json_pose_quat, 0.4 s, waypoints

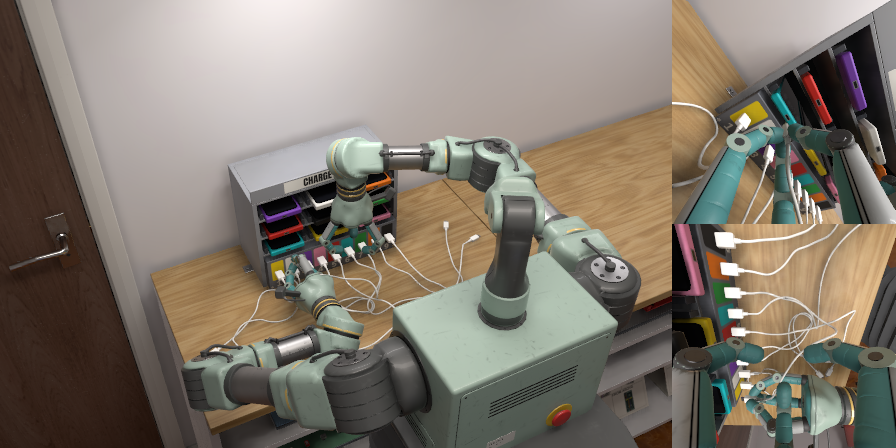R 534 -1 150, 0 0 -100, -88 48 0, 48, tips 0 -32 132, 28 16 133, -28 16 133. L 584 114 105, 100 0 -7, 7 0 100, 1, tips 0 13 145, 5 -4 144, -5 -4 145. Base. Camera -544 495 1253, 69 -30 -66, -42 -91 -3
{"right": {"position": [0.534, -0.001, 0.150], "rotation": [0.002, 0.512, -0.859, -0.001], "gripper": 0.048, "thumb": [0.000, -0.032, 0.132], "index": [0.028, 0.016, 0.133], "middle": [-0.028, 0.016, 0.133]}, "left": {"position": [0.584, 0.114, 0.105], "rotation": [0.484, 0.517, 0.517, 0.481], "gripper": 0.001, "thumb": [0.000, 0.013, 0.145], "index": [0.005, -0.004, 0.144], "middle": [-0.005, -0.004, 0.145]}, "base": [0.000, 0.000, 0.000]}

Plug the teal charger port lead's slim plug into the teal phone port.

{"right": {"position": [0.533, -0.001, 0.150], "thumb": [0.000, -0.032, 0.133], "index": [0.028, 0.015, 0.133], "middle": [-0.028, 0.016, 0.132]}, "left": {"position": [0.586, 0.114, 0.105], "gripper": 0.047, "thumb": [0.000, -0.022, 0.119], "index": [-0.031, 0.018, 0.102], "middle": [0.032, 0.019, 0.101]}}
